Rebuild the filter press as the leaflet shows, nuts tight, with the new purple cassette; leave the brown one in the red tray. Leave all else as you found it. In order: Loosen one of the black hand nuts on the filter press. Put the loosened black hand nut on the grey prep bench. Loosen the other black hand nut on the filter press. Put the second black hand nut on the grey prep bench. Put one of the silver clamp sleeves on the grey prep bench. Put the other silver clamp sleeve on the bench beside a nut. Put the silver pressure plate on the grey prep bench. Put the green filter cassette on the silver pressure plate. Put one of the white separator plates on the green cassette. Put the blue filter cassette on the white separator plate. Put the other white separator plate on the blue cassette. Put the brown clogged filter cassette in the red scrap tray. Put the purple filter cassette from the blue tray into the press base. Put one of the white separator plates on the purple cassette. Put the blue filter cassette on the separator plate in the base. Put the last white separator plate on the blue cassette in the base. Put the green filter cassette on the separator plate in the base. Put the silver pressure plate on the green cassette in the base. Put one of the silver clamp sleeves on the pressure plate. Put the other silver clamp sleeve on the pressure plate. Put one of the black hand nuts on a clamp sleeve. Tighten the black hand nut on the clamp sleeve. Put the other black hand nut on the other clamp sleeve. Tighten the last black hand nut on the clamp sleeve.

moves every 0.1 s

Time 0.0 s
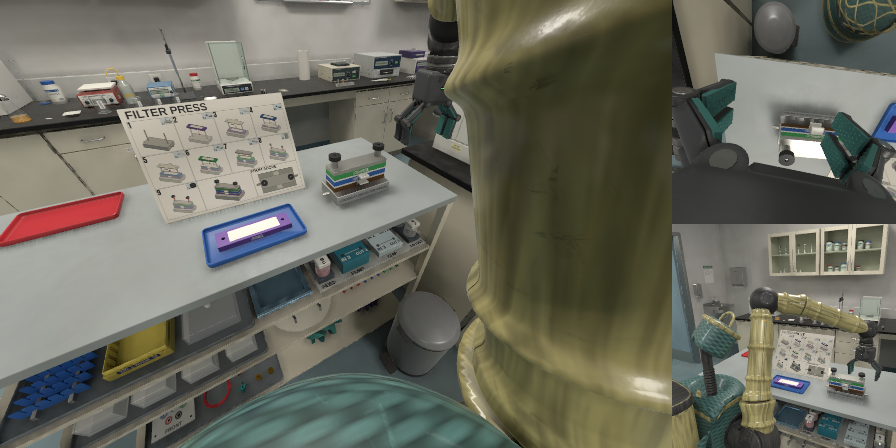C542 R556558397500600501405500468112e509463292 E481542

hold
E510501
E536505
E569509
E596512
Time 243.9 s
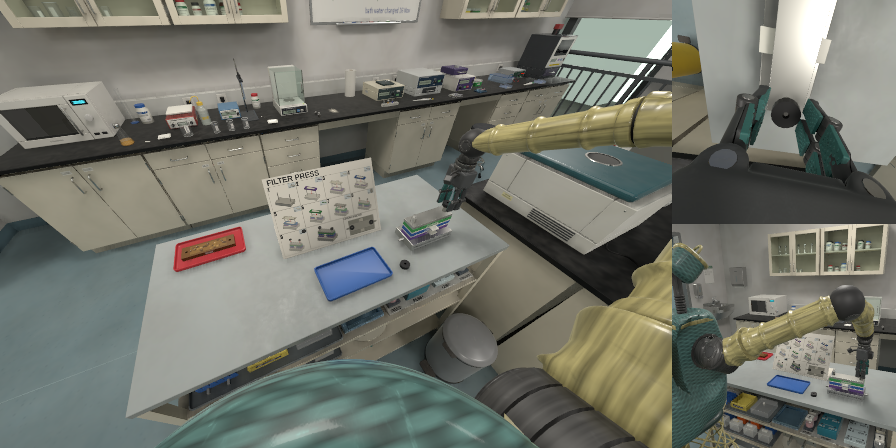C544 R608637422500600500462500593046e647526321 E486544

R499499500500447501500e514520496
R499500500500448501500
R499499500500448500500e510516497
R498499499500447500500
R499499499500447500500e508514497
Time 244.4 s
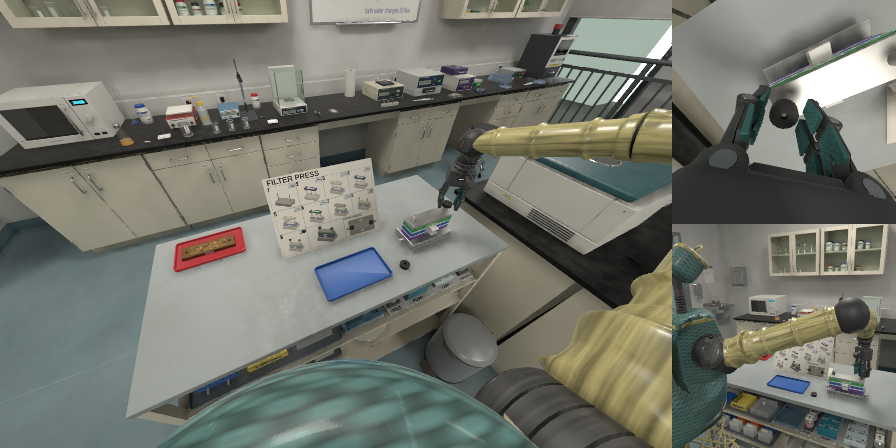C544 R608638422500600500402500520046e653535319 E486544

R499500499500447500500
R499500500500448500500e507512497
R499499500500448500500
R500499499500447500500
R499499499500447501500e506511497
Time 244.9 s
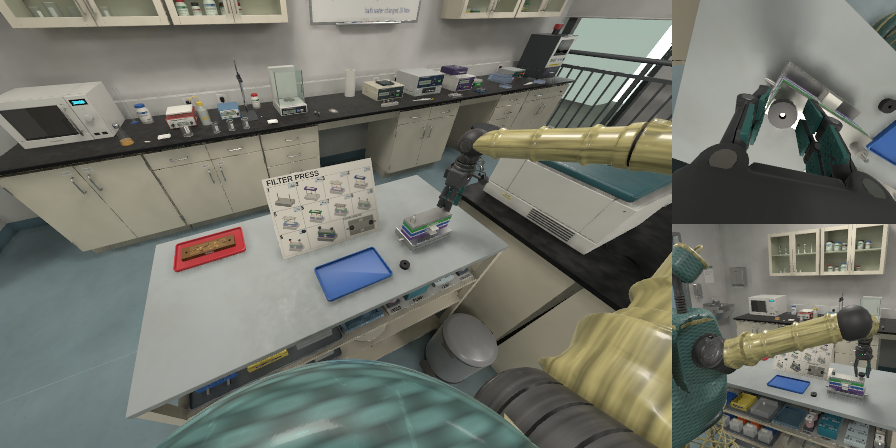C544 R608637421500600500429500429046e656541318 E486544

R499500499500448501500
R499500500500448500500e504510499
R499499500500447500500
R499499499500447500500
R499499499501448500500e504508498
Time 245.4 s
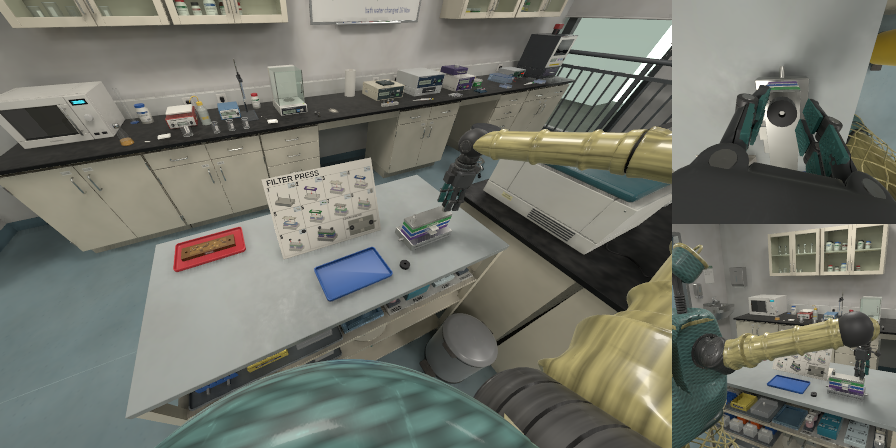C544 R608637421500600500519500402046e658545317 E486544

R499499499500448500500
R500500500500447500500
R499499500500447501500e503507499
R498499499500448501500
R499499499500448500500e502507500
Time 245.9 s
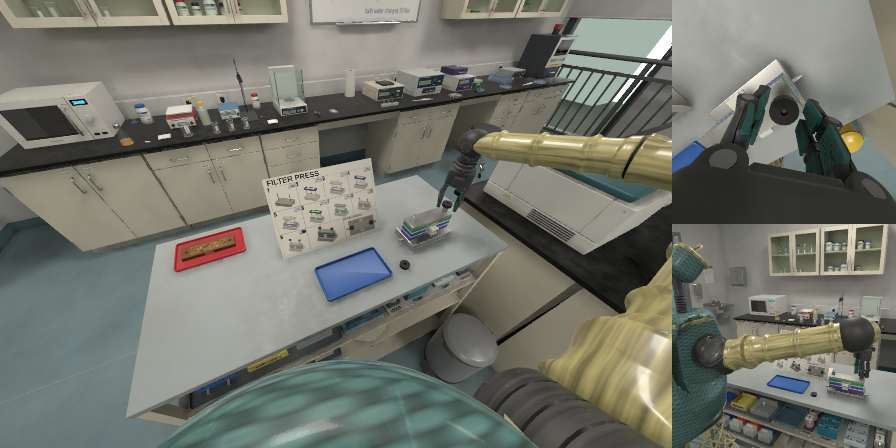C544 R608638421500600500592500461046e659549317 E486544

R499500500500447500500
R499500500500453500500
R499498500500473500500
hold
hold
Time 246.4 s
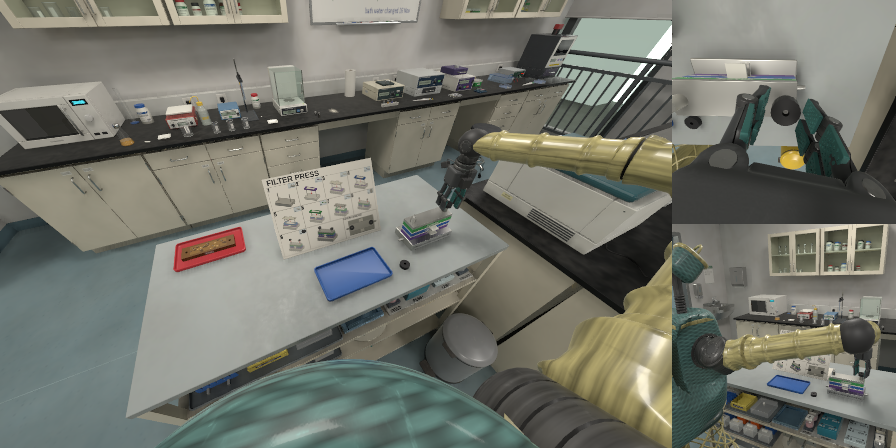C544 R608637421500600500599500514046e660550317 E486544

hold
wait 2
R501500499
R502500499
hold
hold
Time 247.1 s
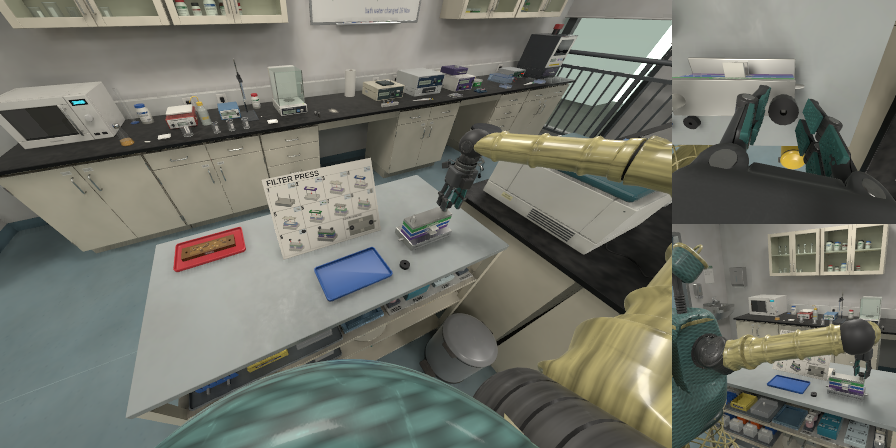C544 R608638421500600500599500513046e660551317 E486544

hold
R499499500500521500460e501501499
R499499500500542500460
R499500500500550500460e495486501
R500500500500551499490e486466504
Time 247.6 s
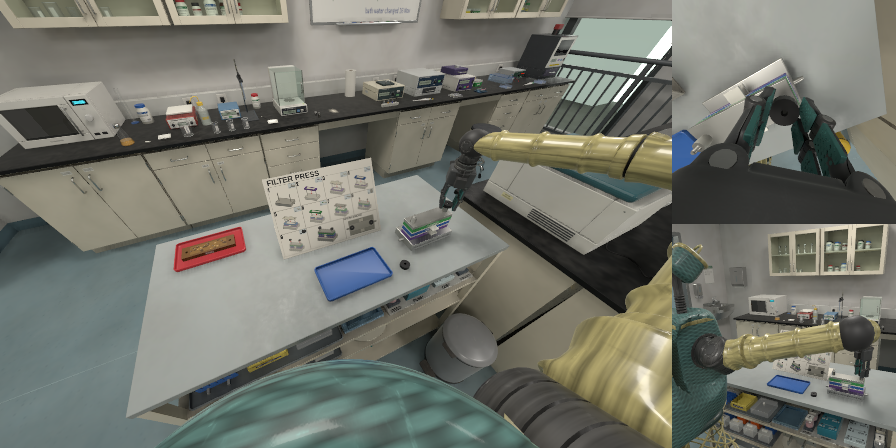C544 R608637422499600500590501457033e659548317 E486544

R501500500500552499490e479454507
R502500499500553499490
R502500499500553499500
R502500499499553499500
R502500498499554499500
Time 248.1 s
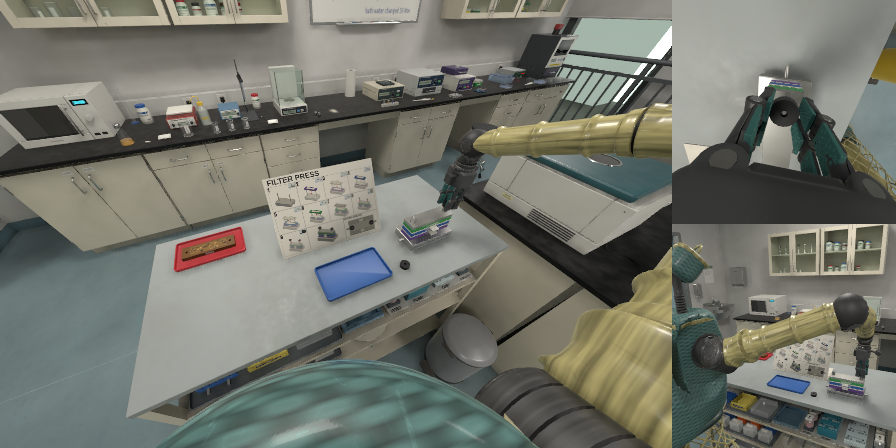C544 R608638422499600501514501401033e651532320 E486544

R502500498499554499500e487482504
R502500497499554499500
R502500497499555499500e484481506
R502501497498556499500
R502501497498556499500e480478508
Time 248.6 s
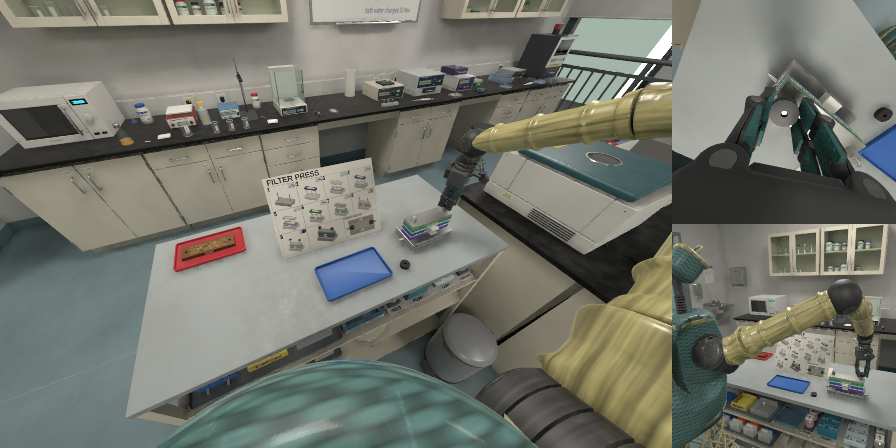C544 R608637422499600501423500436033e643522322 E486544

R502501497498556499500
R502501497498556499500e475477509
R502501496498556500500
R502501496498556500500e471478510
R502501496498557499500e469478511
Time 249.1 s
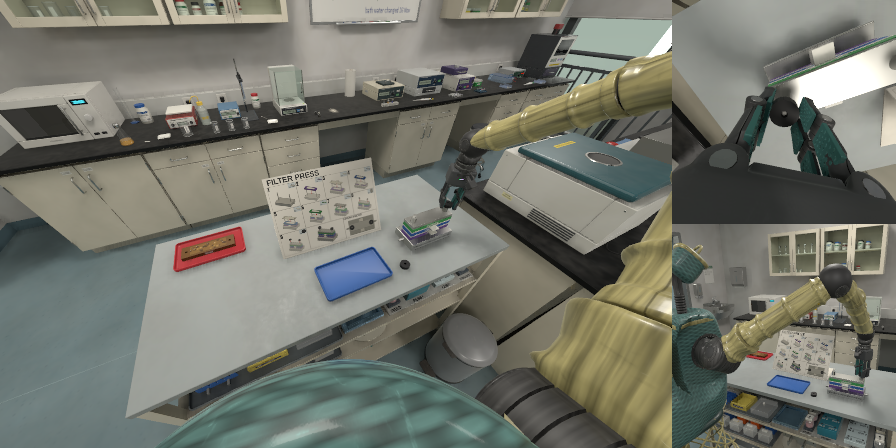C544 R608637422499600501406499534032e630509326 E486544

R502501497498557499500
R501501497498556499500
R501501497499556499500e462481513
R501501497499556499500
R502501497498556499500
